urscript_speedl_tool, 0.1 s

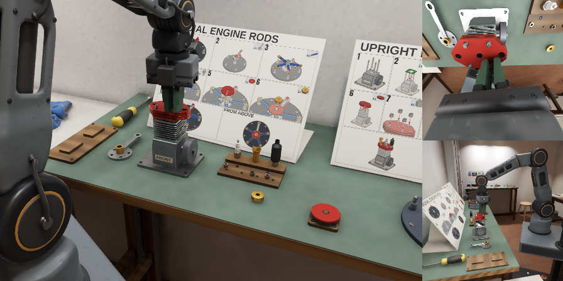R -73 329 761, 0 100 -1, 97 0 -22, 9. Base. Camera 488, 1 48 88, 100 -2 0

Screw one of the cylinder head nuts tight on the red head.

speedl(in_tool([0.000, 0.000, 0.000, 0.00, 0.00, 0.03]), a=5)
rq_move(189)
set_base([0.000, 0.000, 0.00])
